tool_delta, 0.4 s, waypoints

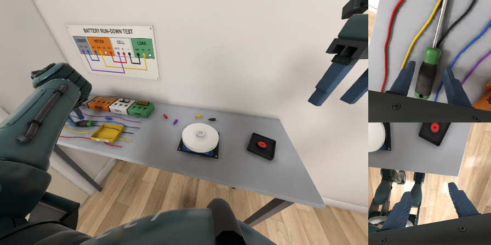R 290 117 211, 1 100 -1, 100 0 10, 61. L -528 385 468, 1 100 -1, 2 1 100, 48. Base. Camera 1242, 0 65 76, 100 0 0

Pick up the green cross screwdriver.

R500500500 L501500522500500500500 B500500500
